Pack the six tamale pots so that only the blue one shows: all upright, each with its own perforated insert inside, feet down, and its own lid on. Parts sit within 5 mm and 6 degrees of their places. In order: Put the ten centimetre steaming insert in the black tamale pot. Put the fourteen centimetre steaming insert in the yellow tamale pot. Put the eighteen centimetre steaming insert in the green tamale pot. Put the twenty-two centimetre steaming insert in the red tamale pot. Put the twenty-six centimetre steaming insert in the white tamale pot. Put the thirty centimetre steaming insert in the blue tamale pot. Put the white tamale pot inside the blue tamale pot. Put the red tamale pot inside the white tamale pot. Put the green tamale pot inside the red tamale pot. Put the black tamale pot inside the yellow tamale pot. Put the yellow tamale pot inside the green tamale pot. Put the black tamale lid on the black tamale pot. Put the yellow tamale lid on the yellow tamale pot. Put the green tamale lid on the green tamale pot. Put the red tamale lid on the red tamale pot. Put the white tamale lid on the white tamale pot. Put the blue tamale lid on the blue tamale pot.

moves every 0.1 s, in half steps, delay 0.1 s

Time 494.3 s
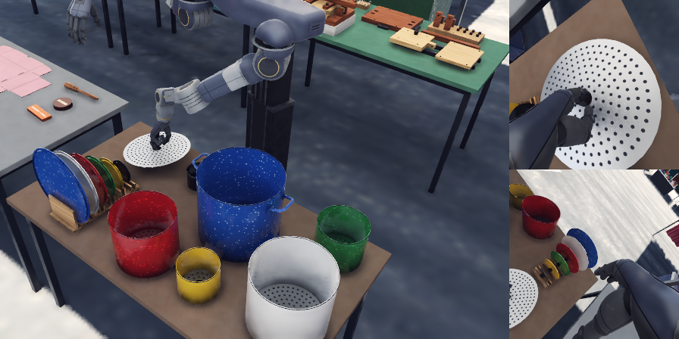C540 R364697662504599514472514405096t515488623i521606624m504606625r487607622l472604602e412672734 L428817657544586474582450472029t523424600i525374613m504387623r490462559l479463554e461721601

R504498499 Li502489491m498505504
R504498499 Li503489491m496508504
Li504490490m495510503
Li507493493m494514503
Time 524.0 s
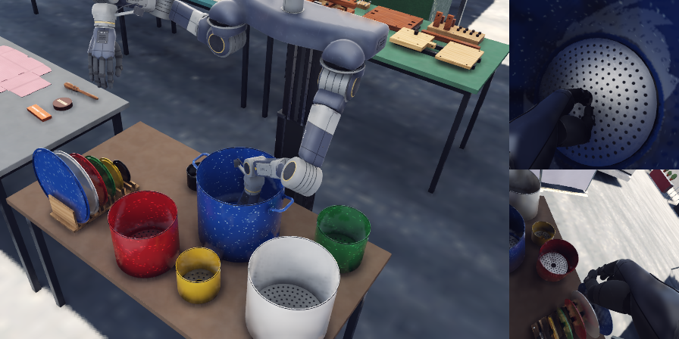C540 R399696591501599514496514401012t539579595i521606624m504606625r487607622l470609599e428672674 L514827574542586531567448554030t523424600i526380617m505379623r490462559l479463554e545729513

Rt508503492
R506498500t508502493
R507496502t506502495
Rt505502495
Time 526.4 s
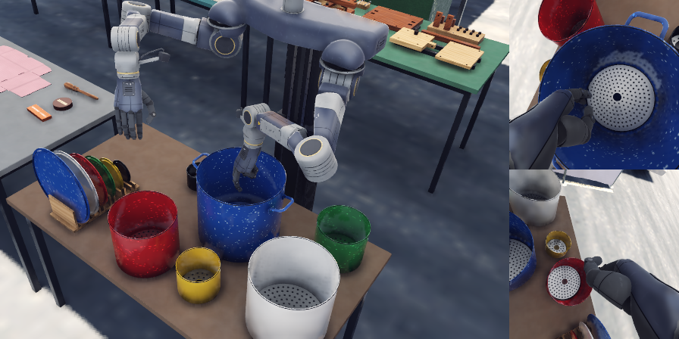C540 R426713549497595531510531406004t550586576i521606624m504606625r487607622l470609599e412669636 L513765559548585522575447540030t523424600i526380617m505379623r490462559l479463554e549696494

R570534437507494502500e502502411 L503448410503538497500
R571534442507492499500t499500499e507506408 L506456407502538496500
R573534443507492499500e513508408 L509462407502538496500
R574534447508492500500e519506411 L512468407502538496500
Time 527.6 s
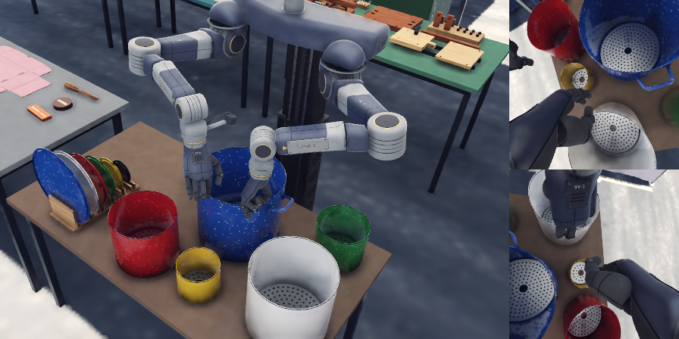C540 R476736516490587548525549417004t551587577i521606624m504606625r487607622l470609599e428674580 L524747496556580479574441469030t523424600i526380617m505379623r490462559l479463554e588674491

R587536473507494499500 L543500411502538496500
R587536476507494499500e568522444 L545504411502538496500
R586536480506492500500e574518447 L547506412500540497500
R585536483506492500500e579522453 L551510414500540497500e518504508
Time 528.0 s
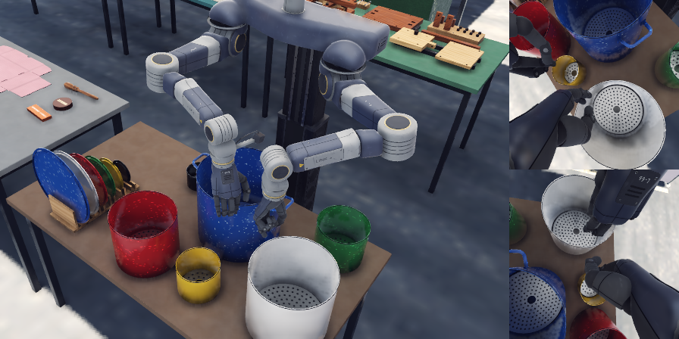C540 R495744510487584553530554421004t551587577i521606624m504606625r487607622l470609599e443679566 L533747475549580465561440449030t523424600i526380617m505379623r490462559l479463554e595676493

R587536485507494499500e582524459 L554514414499540496500e513506505
R587540487507494499500 L558520416499538496500e507514502
R585542489506494500500 L559526417502538496500e508518503
R580544491506494500500 L559536423502536496500e503520500
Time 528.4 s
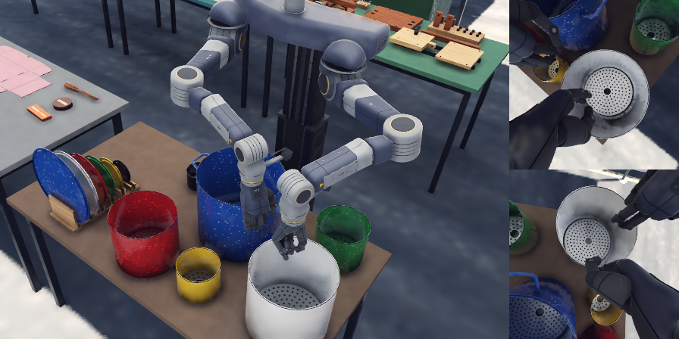C540 R514753506484581557534559426004t551587577i521606624m504606625r487607622l470609599e461684557 L546752455540579453543439434030t523424600i526380617m505379623r490462559l479463554e599677495

R571542494506494500500 L552544432500532497500
R551538499 L534546454499522499500
R531532501500498500500 L518542478499512499500
R511518503 L506524495499506499500
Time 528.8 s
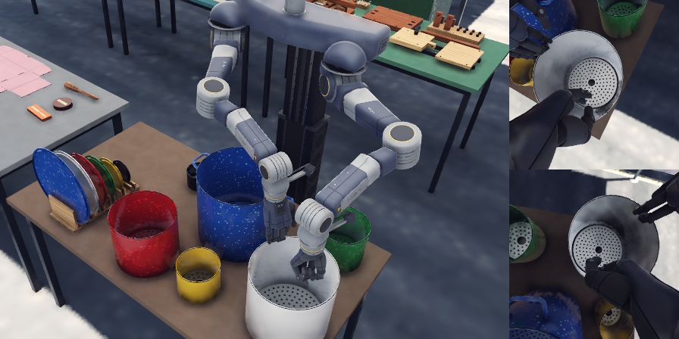C540 R528762504482578560536562430004t551587577i521606624m504606625r487607622l470609599e479691553 L555761442531579446528439426030t523424600i526380617m505379623r490462559l479463554e599683495

R501506504
hold
hold
hold
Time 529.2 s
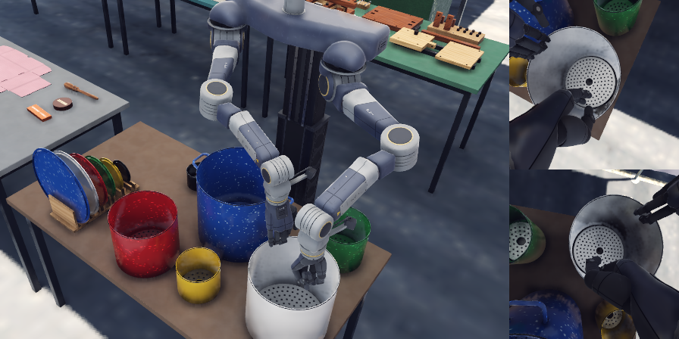C540 R529764504482578559536561430004t551586577i521606624m504606625r487607622l470609599e481692553 L555764441530578446526438426030t523424600i526380617m505379623r490462559l479463554e599685495

hold
R498498504
R497496506
hold
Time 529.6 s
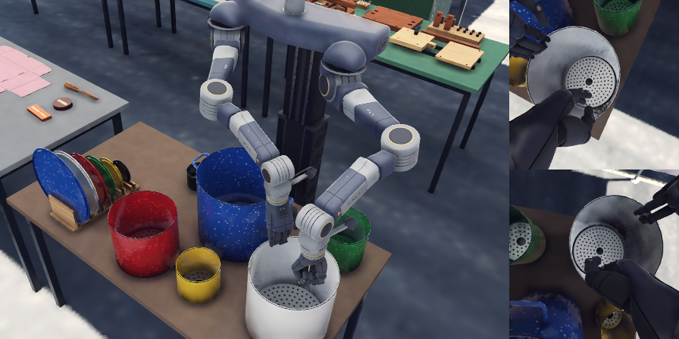C540 R529764504482578559536561430004t551586577i521606624m504606625r487607622l470609599e481692553 L556764441530578446526438426030t523424600i526380617m505379623r490462559l479463554e599685495

hold
L498498504
hold
Lt500502502i499501501
Lt497516514i498504503m499502500r500502504l500500501
Lt494544525i496509505m499507501r500501528l502504513
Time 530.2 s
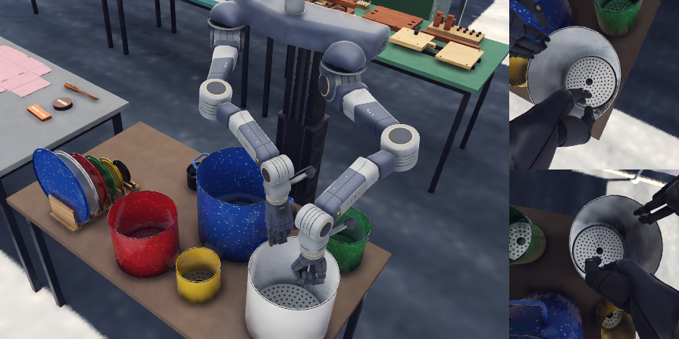C540 R529763504482578559536561430004t551587577i521606624m504606625r487607622l470609599e481692553 L555764441530578446526438426030t523425600i526380617m505379623r490462559l479463554e599685495

Lt493566523i496512506m500512502r498479555l500494541
Lt496562511i497510505m500512502r496438556l495460552
Lt498546498r498437533l490431532
Lt499526495l493445508
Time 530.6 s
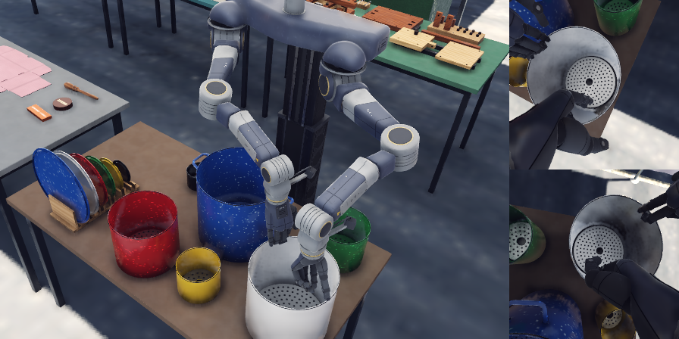C540 R529763504482578559536561430004t551587577i521606624m504606625r487607622l470609599e481692553 L555764441530578446526438426081t516487628i522392623m504390625r488442616l479456597e599685495

Lr501483498l499474495
Lr500489498l501492496
Ll500495497
Ll499495498
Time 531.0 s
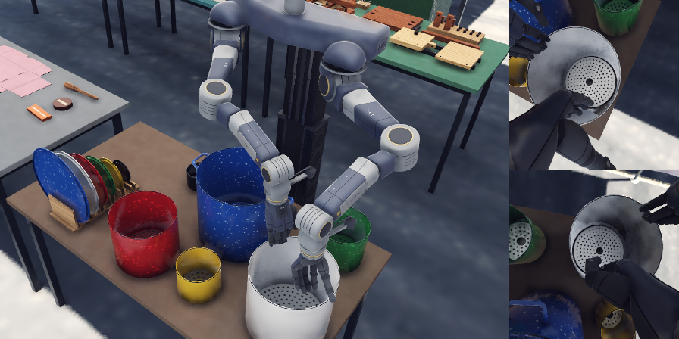C540 R529764504482578559536561430004t551587577i521606624m504606625r487607622l470609599e481692553 L555764441530578446526438426096t515512623i521394624m504393625r488397622l473400605e599685495

Lr500499500
Lt516490501i500501501m500502500l498495497
Lt517480503l498495497
Lt514470503i500501500m500501500
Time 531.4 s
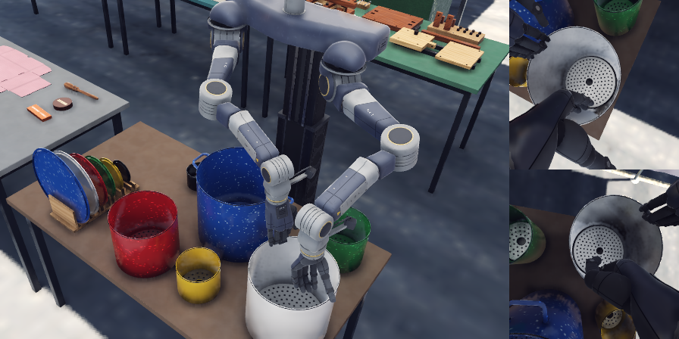C540 R529764504482578559536561430004t551587577i521606624m504606625r487607622l470609599e481692553 L555764441530578446526438426096t519510624i521394624m504394625r488393622l471395602e599685495

Lt509468499
Lt507466495i500497499
Lt506467491
Lt503469487
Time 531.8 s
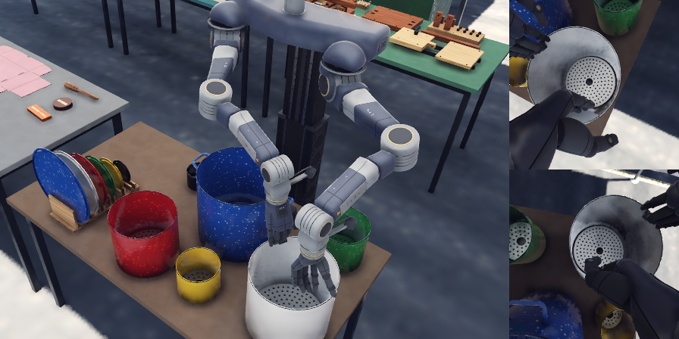C540 R529763504482578559536561430004t551586577i521606624m504606625r487607622l470609599e481692553 L555764441530578446526438426061t536472624i521398625m504395625r488393622l470391599e599685495

Lt501471483
Lt499473480
Lt497477478
Lt497483481
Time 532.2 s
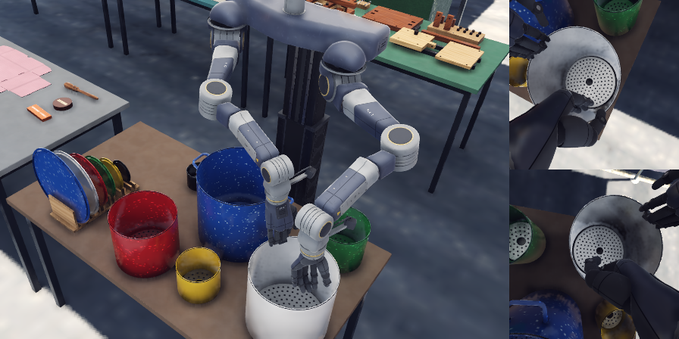C540 R529763504482578559536561430004t551586577i521606624m504606625r487607622l470609599e481692553 L555764441530578446526438426025t539434606i521394624m504395625r488393622l470391599e599685495

Lt499491487
Lt507495491
R500508503 L503508503t509498494
R501526501 L504526502t509498494
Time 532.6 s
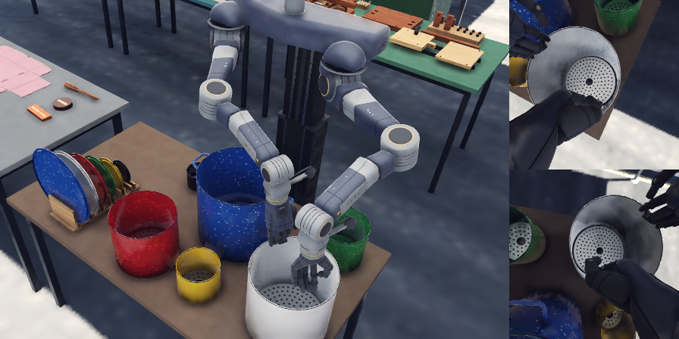C540 R529763504482578559536561430004t551587577i521606624m504606625r487607622l470609599e481692553 L555764441530578446526438426008t540417586i521394624m504395625r488393622l470391599e599685495

R503540500 L506540500501500499500t506498494
R503544503 L501546501t504498495l500498499e483522497
R500542506 L503542500
R497536508 L503532497
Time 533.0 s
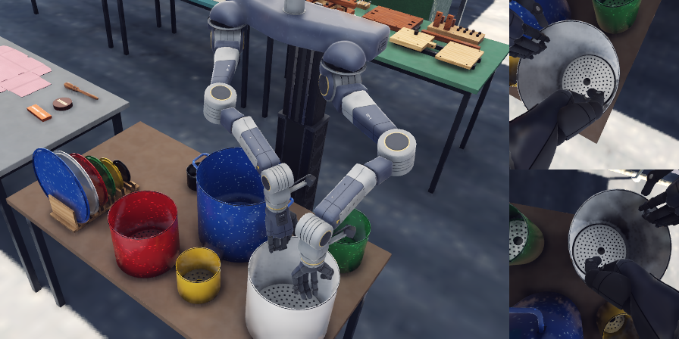C540 R529771504482578559536562430004t551587577i521606624m504606625r487607622l470609599e485696554 L556772441531579446526439425005t550414578i521394624m504395625r488393622l470392600e597689495

R494524514 L506518492
R491512522 L511504482
R489506527e470496500 L513498479
R489502527 L512496481
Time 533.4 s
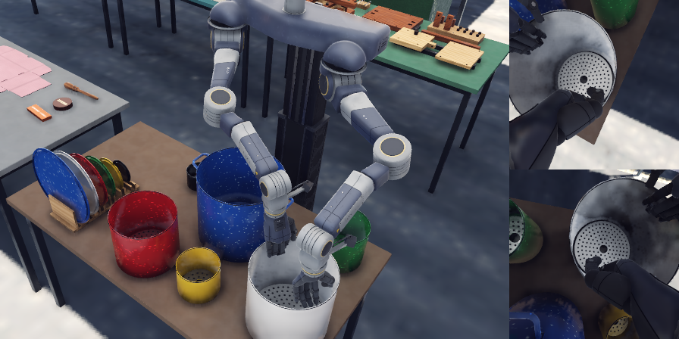C540 R528777506482578559536561430004t551587577i521606624m504606625r487607622l470609599e483699555 L558777438531578446526439425004t550414577i521394624m504395625r488393622l470391599e596692494

R489500527 L511494479
R489502529 L512494478i500501500
R489504529 L516494474t500500499i499505501m500503501r500501500
R488506534i500494502m500493501r500497501 L522494468i499510503m500509502r499505501
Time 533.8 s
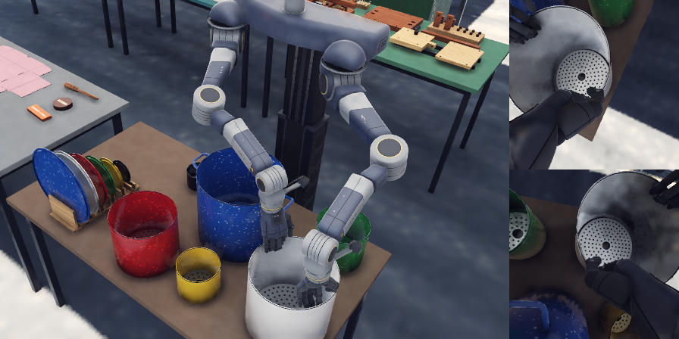C540 R526778511482579558536560429008t551587577i521609623m504609624r487609621l470609599e475698555 L560776434530580447526440424009t550414577i521390622m504391624r488390621l470391599e594693494

R488508534i500489504m500487502r500492502 L521494467i499513505m500511503r499508502
Ri500488505m500486503r500486504 L521494470t499500500m500513503r499512503
R491508525r500486504 L521492472t499500500m500514503r500514504
R491504525m500485503 L521490475r500514504
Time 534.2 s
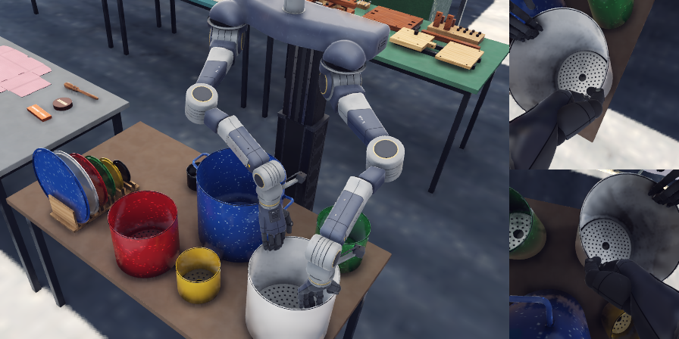C540 R526777512483581556537557427014t551586577i521615620m504615622r488614619l470609599e471698556 L560776433529582450527443422012t550414576i520386621m503387623r487388620l470391599e592694493

R489498527 L521484475m501515502
R489492527 L521476475t500500499
R491486528 L519468477t499500499r501514504
R492480529 L519460479e503476497
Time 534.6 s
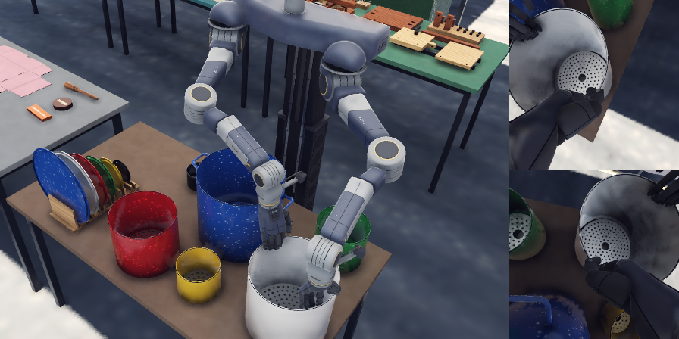C540 R525776512483581556537558427014t551586577i521615620m504615622r488614619l470609599e470697556 L560776432528582450526443422012t549414576i520386621m503387623r487388620l470391599e592693493

R492478529 L519458479r502514504
R491478528 L521462478t499500499
R491486528 L521470478t500501500
Lt502500501
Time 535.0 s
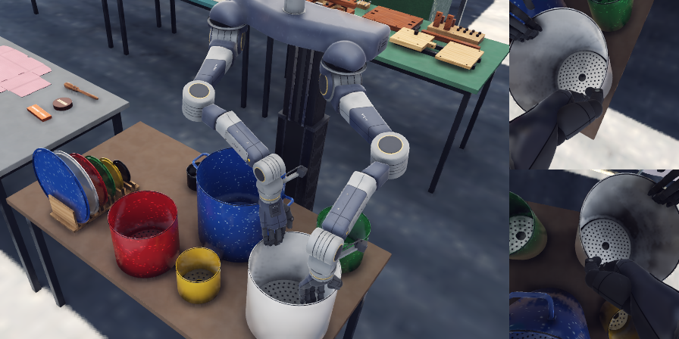C540 R525771512483581556537557427014t551587577i521615620m504615622r488614619l470609599e469695556 L560770432529582450526443422012t548414575i520386621m503387623r488387620l470391599e594690493

Lt503500502r501514504
R492504527 Lr500514504
hold
R491500528e504496499 L519482477
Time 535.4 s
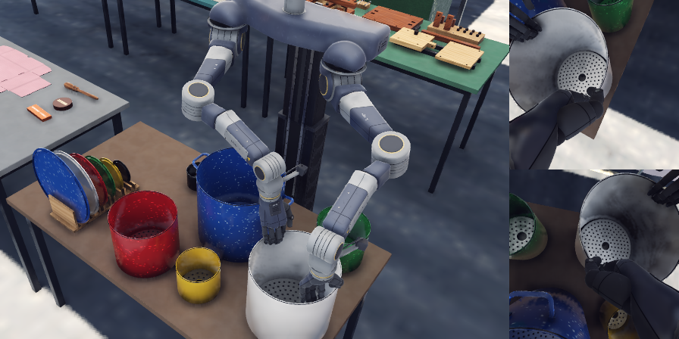C540 R525770512483581556537558427013t551587577i521615620m504615622r488614619l470609599e468695556 L560769432529582450526443422013t551414577i520386621m503387623r487387620l470391599e594689493

R491488528e504484499 L518472478e494480497
R491474528e504472499 L519456479e496466498
R491460528e503464500 L521442478e497456500
R492450527e503458500 L521434478e499450499
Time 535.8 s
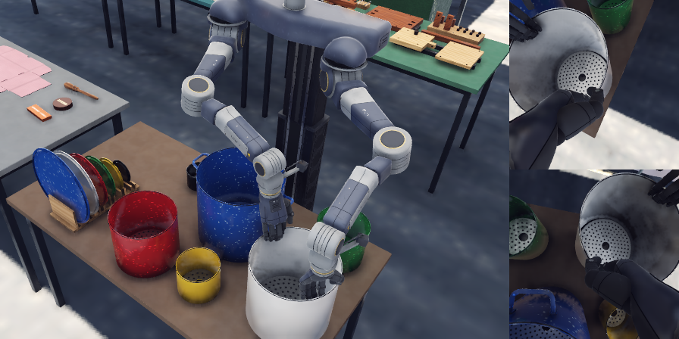C540 R525765512483581556537558427014t551587577i521615620m504615622r488615619l470609599e468691555 L560764432529582450526443422013t551414577i520386620m503387623r487387620l470391599e594685493

R493456528e503462500 L521440478e496454498
R492464529e504466499 L521448478e496458498
R491468528e504468499 L519452479e496462498
R489470527e504470499 L519452477e496462498
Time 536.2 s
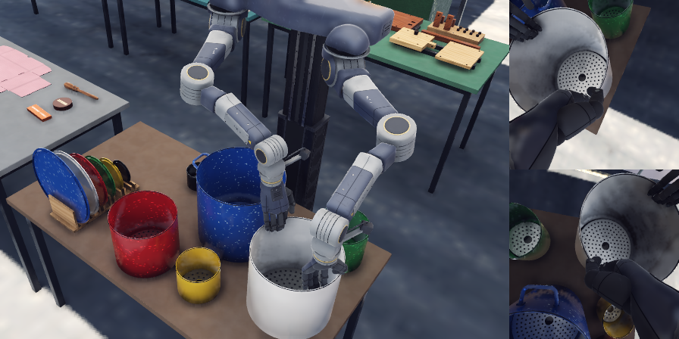C540 R525755512483581556537558427014t551587577i521615620m504615622r488615619l470609599e468681555 L560754432528582450526443422013t551414577i520386620m503387623r487387620l470391599e594676493

R491474528e506472500 L519456477e496464498
R492472529e506472500 L521454478e496464498
R492470529e506470500 L521452478e496462498
R492474529e506472500 L521458478e493464498
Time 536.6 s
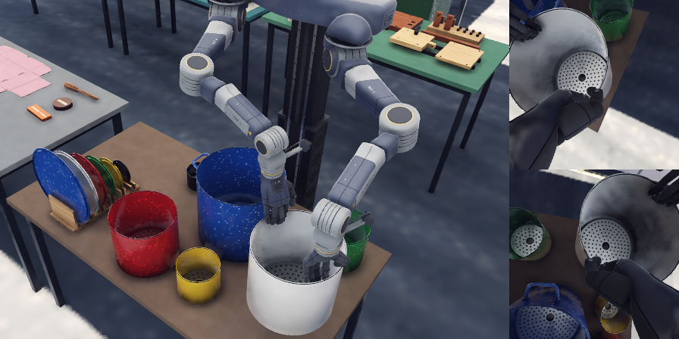C540 R525748512483581556537558427014t551586577i521615620m504615622r488615619l470609599e468673555 L560747432528582450526443422013t551414577i520386620m503387623r487387620l470391599e594668493

Re508482500 L521472478e493476498
R491502528 Lr501514504
hold
hold
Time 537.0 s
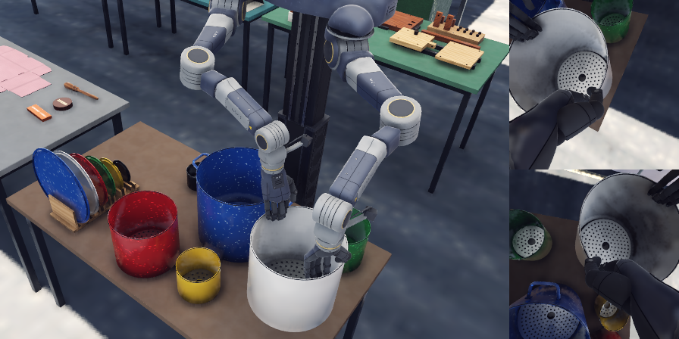C540 R525745512483581556537558427014t551586577i521615620m504615622r488615619l470609599e468668555 L560744432529582450526443422013t551414577i520386620m503387623r487387620l470391599e594664493

Li500516506
L519486479
hold
hold
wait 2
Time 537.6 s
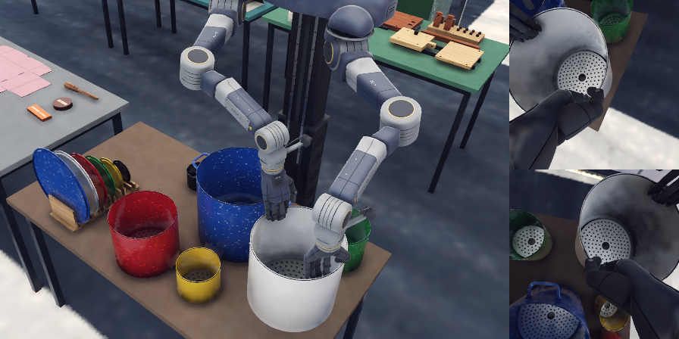C540 R525745512483581556537558427014t551587577i521615620m504615622r488615619l470609599e468669555 L560744432529582450526443422013t551414577i520386620m503387623r487387620l470391599e594664493

R491484528 L519466479489498497500
R490460531508500506500 L519444482
R488436534 L519420485487496498500
R483422540 L517406495489494497500e517448503
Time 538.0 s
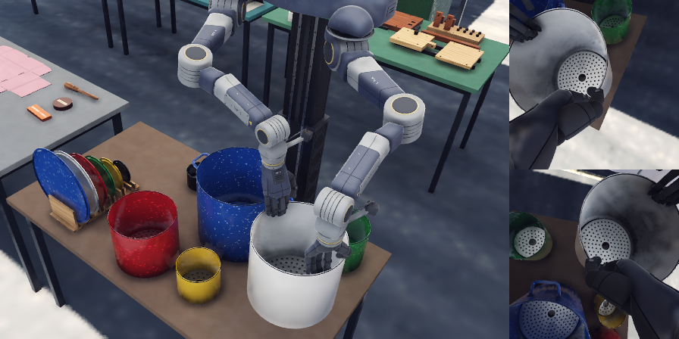C540 R525739512483581556537558427014t551587577i521615620m504615622r488615619l470609599e467667555 L560738432528582450526443422013t551414577i520386620m503387623r487387620l470391599e595662494

R474410551510496505500 L514394509487492495500
R464406564510494505500e456448511 L509392524487490495500
R454412576510492505500 L506400541490488495500
R446420586510490505500 L504408554490486495500e530444521
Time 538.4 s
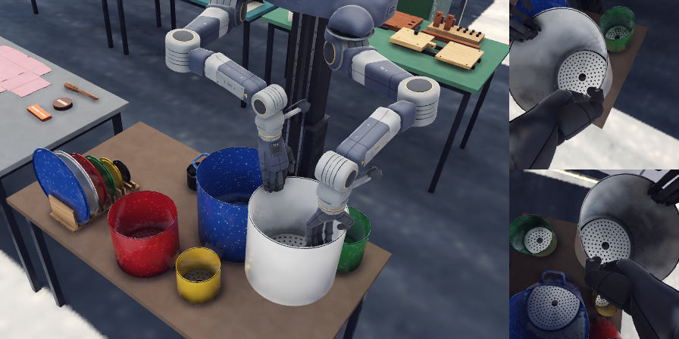C540 R521720518481582555539557428014t551587577i521615620m504615622r488615618l470609599e459656557 L559718440529582450529443424013t551414577i520385620m503387623r487387620l470391599e601651496

R440430591510488505500 L503420565489484494500e529444522
R437440597511486506500 L502432575489482494500e529464522
R433452601510486507500l499500501 L499444581492482494500e526482519
R431460602510486507500 L499452583492482494500e524492516
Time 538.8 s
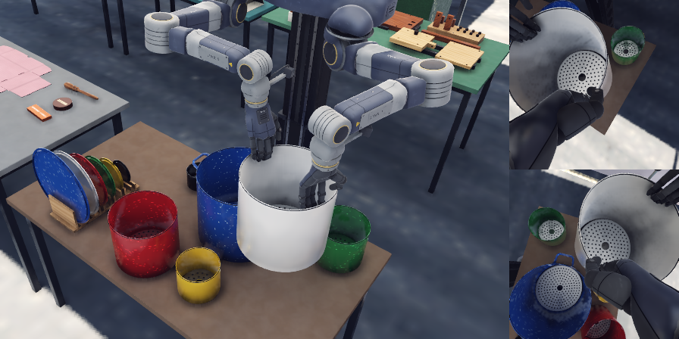C540 R510705533476582552546557432014t551586577i521615620m504615622r488615618l470609599e445648565 L555704458534581453536442427013t551414577i520385620m503387623r487387620l470391599e608641500

R429466602511486506500 L499460586492480494500e518494513
R426472602511484506500l497498501 L497468588492480494500e517494512
R426480602510484507500l496499501 L496474592492480494500e508500506
R426486602510486507500l496501499 L497480593490480493500
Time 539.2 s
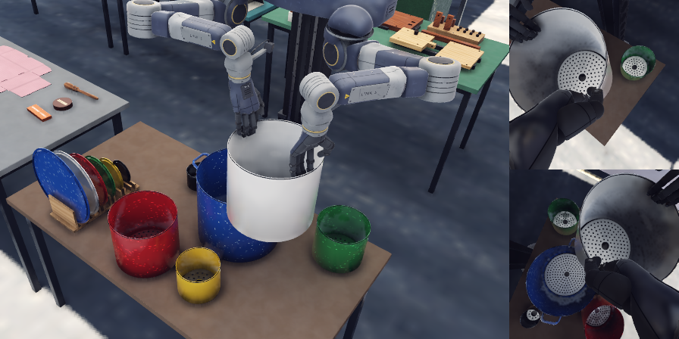C540 R497698550470582549554557438014t551586577i521615620m504615622r487615619l469608600e431644577 L551697481539582457544443431013t551414577i520385620m503386623r487387619l470391599e612641503

R426490602508488506500l495503498 L495486595492480491500e496500496
R426494602508486506500l494503498 L494492593493482493500e486500491
R426500599510486507500l494503497 L494498596493482493500e479508484
R427506598508486509500l497501499 L494502596492482491500e465504478
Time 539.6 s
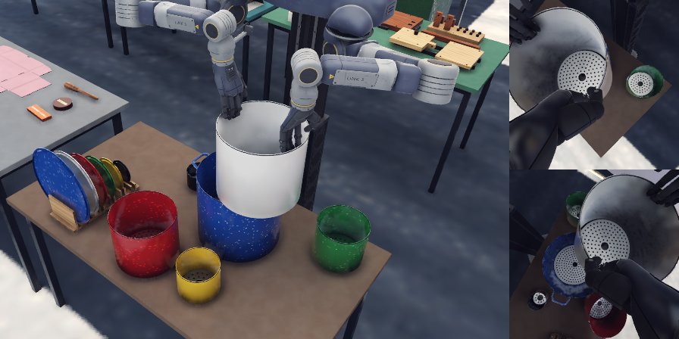C540 R485696567465582545561556444014t551587577i521616620m504615622r487615618l464611598e420645594 L546695504544581462551443436014t551414577i520385620m503386622r487387619l470391599e611642502

R429512597508486509500l499500500 L494510596492482491500e454506472
R429518594508488509500 L495516595493482493500e443496474
R433524587508488509500 L497524585493484493500
R442532576508490509500 L500532571492486491500
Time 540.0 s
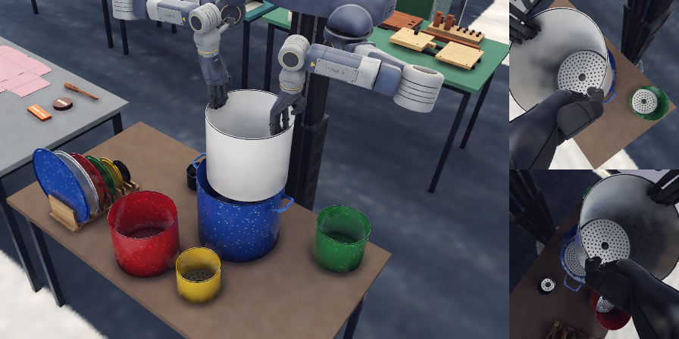C540 R473699583461582541566557451014t551587577i521616620m504615622r487615618l464611597e412649615 L540697527548582467559443443014t551414577i520385620m503386622r487387619l470391599e601643496

R456540558508494509500 L508542547493490490500
R466548540508496509500 L516550523495494491500
R477566525e502524528 L520568503e482538492
R482582516l499500500e502528517 L524586491
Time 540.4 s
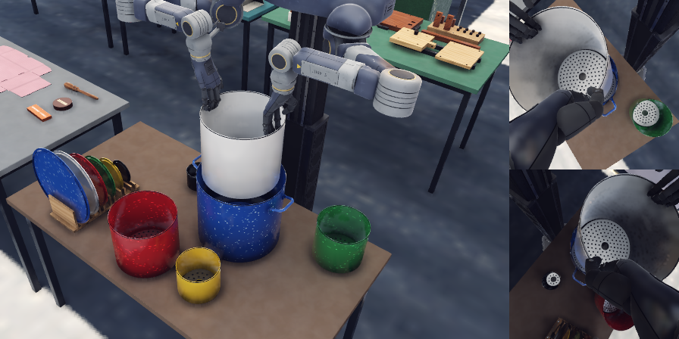C540 R467709591459582540569557455014t551587577i521616620m504615622r487615618l463611597e411657630 L537707538550581470561442446014t551414577i520385620m504386622r487386619l470391599e588645492

R484596515e504536513 L524600488493498493500
R482604516 L523606489
R481602518 L523602489
R481592518 L523592489
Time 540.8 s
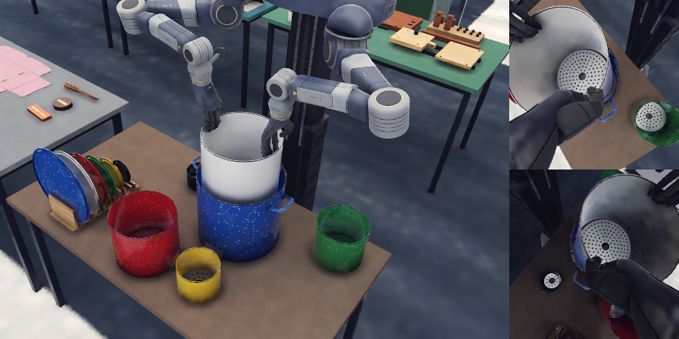C540 R467730591458581541569557455014t551587577i521616620m504615622r487615618l463611597e412666631 L537729538550581470561442446014t551414577i521385620m504386622r488386619l470391599e586657490

R480574516 L523574489
R481556515 L522556488
R481530515 L523532487
R480510513
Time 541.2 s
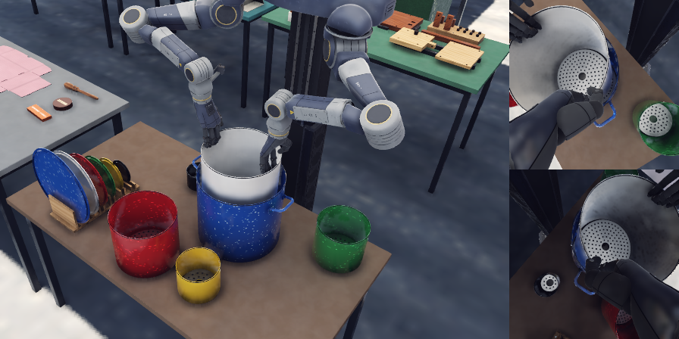C540 R467744591458581540569557455014t551586577i521616620m504615622r487615619l463611597e414674632 L537743539550581470561442446013t551414577i521385620m504386622r488386619l470391599e584667491

R480502513
hold
hold
R480502513 L520502487
R480510513e497498500 L522510485e497496497
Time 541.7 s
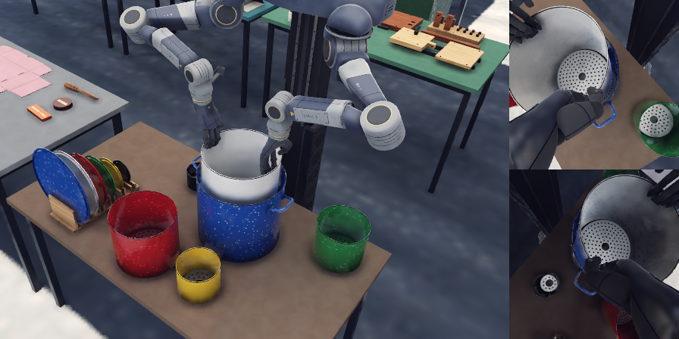C540 R467744591458582540569557455014t551586577i521616620m504615622r487614619l463611597e414674632 L537743539550582470562443446013t551414577i521385620m504386622r488386619l470391599e585667491

R480524513e497512500 L523522487e497510497
R480538513e497528500 L523536487e499528499
R480548513e499538501 L520548487e500540500
R480554513e500540500 L520554487e500544500
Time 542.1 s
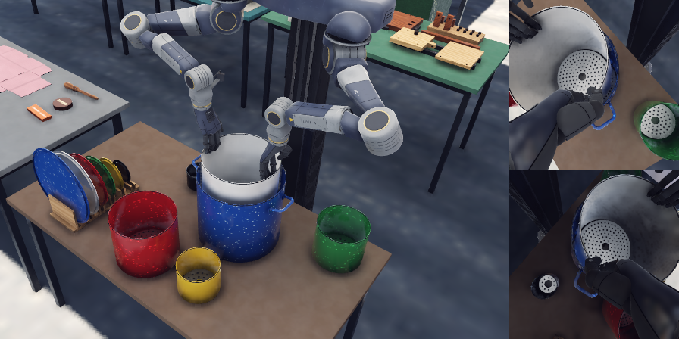C540 R467751591458582540569557455014t551587577i521616620m504615622r487614619l462611597e414679632 L537750539550581470562443446013t551414577i521385620m504386622r488386619l470391599e584671491

R480550513e499538501 L523550487e500540500
R481546515e499536501 L523544487e501536499
R480544516e499536501 L522544488e501536499
R478544515e499536501 L522544488e500538500
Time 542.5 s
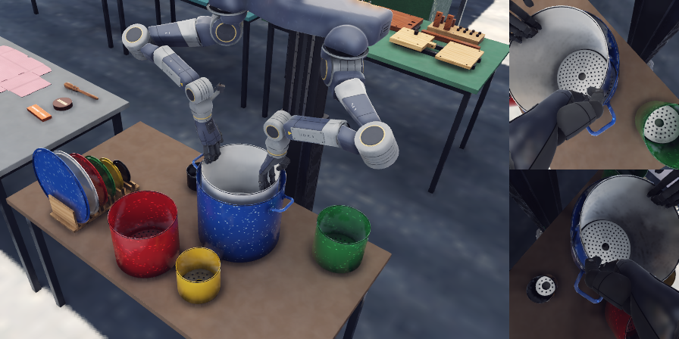C540 R467761591458582540569557455014t551587577i521616620m504615622r487614619l462611597e414689632 L537761539550581470562443446013t551414577i521385620m504386622r488386619l470391599e584682491

R480542513e499536501 L522542488e501536499
R480534513e499530501 L523532487e501530499
R480518513e496516501 L523516487e501516499
Re496500504
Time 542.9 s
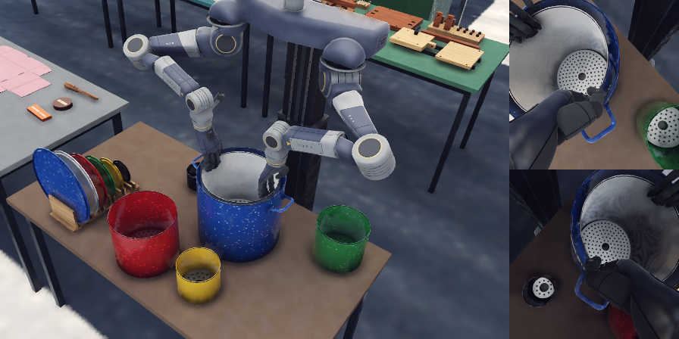C540 R467769591459582540569557455014t551587577i521616620m504615622r487614619l462611597e414698632 L537769539550581470561443446013t551414577i521385620m504386622r488386619l470391599e584691491

L520500487
hold
hold
R480502513
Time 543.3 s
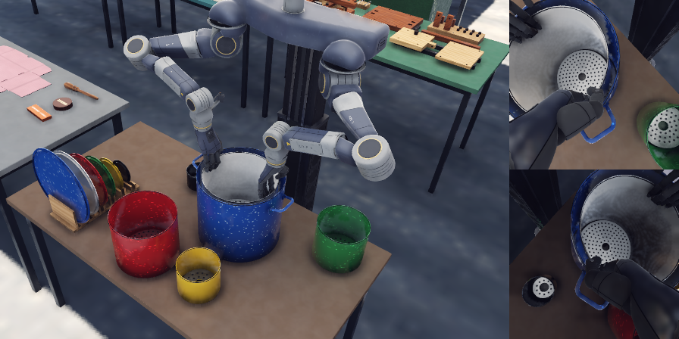C540 R467769591458582540569557455014t551587577i521616620m504615622r487614619l462611597e414699632 L537769539550582470562443446013t551414577i521385620m504386622r488386619l470391599e584692491

hold
hold
R483506514 L525504485492498491500
R484514512503500509500 L527510485490498490500
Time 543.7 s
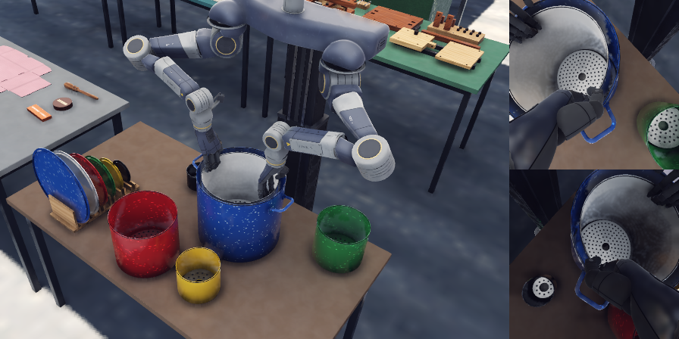C540 R467769591458582540569557455014t551586577i521616620m504615622r487614619l462611597e414699632 L537769539550581470562443446013t551414577i521385620m504386622r488386619l470391599e584692491

R484520512 L526514484
R483520514504502507500 L525514485
R480520513 L523514487
R478520515 L520514487492498491500
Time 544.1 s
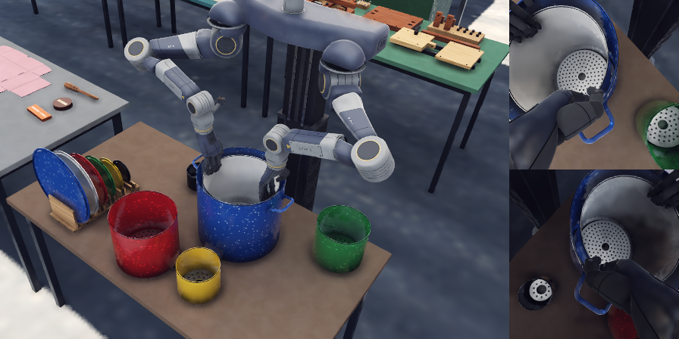C540 R468773591459583539569556454014t551586577i521616620m504615622r487614619l462611597e415701632 L538771538550581469561442447013t551414577i521385620m504386622r488386619l470391599e584693491

R478514515 L520512487
R478510515 Lr500514504
Rm500486503
Rr500488504
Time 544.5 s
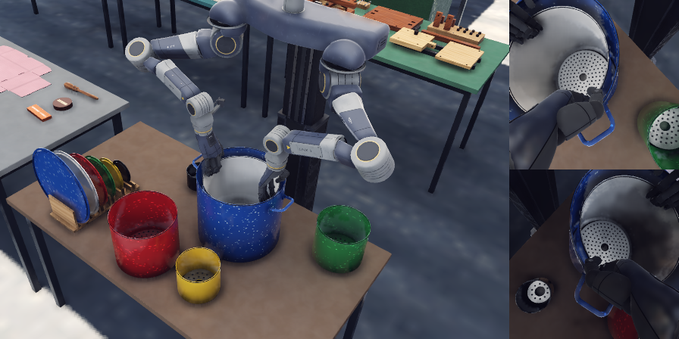C540 R468774591460583538570555453012t551587577i521614621m504613623r487613619l462611597e415701633 L538772539549581469562442447011t551414577i521387621m504388623r487389620l470391599e584694492

hold
R497504500505500509500 L501502501495500491500
R528496480503500503500 L466496529497500497500
R535480476500500500500r500490503 L458480537499500501500
R519458485i500496501m500495500r500496501 L474458522r500504501
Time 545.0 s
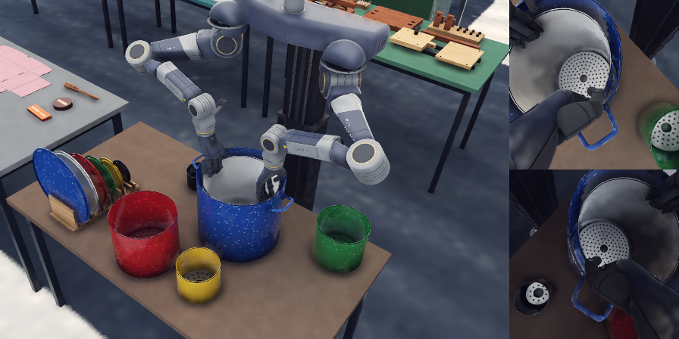C540 R471774589460583538570555454002t551587577i521605625m504603625r487604622l462611597e415704630 L534772541549581469562442446001t551414577i520398625m504399625r488398623l470391599e579696491

R492440491501498501500m500498500 L481438504500498500500m500501500
R471426486501496501500 L472426496500496500500i500501500m500501500r500501500
R449428474501496501500 L451430491499494499500e455466493
R428442464503494503500 L427442483500492497500e439470497
